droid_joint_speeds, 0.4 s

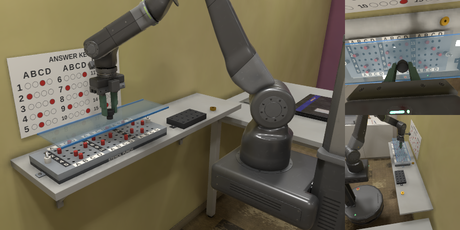R joints -30 39 82 0 59 30, 540 199 129, 0 -1 -100, 0 -100 1, 31. Torso joints 487. Base. Camera -270 814 498, 61 -71 -36, -76 -65 1

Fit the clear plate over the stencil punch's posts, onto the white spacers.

[-0.12, 0.09, -0.03, 0.00, -0.06, 0.12, 1.00, 0.000, 0.000, 0.000, 0.000]
